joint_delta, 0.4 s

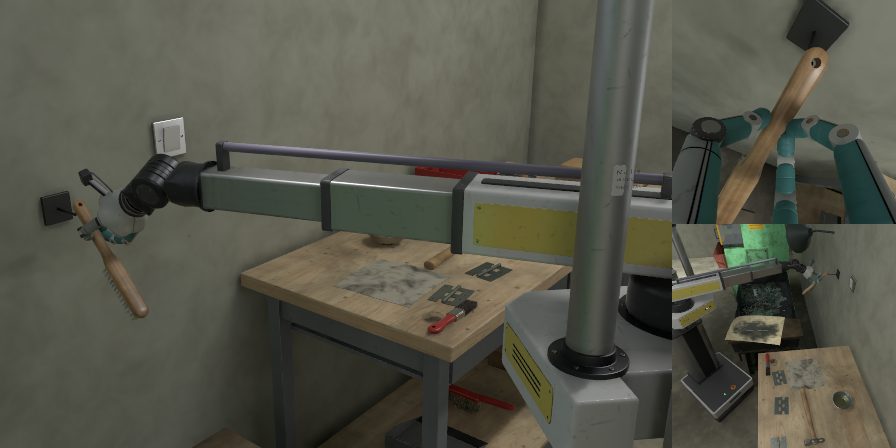R joints -63 177 195 -25 -37 120, 568 868 278, 59 60 -55, 71 -70 0, 12, tips 0 -22 147, 6 8 142, -8 7 144. Torso joints 832. Camera -737 511 722, 94 -7 -33, -8 -100 -2

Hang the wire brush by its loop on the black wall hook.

R501503503510489490488t499529483i504481496m507479490 T501
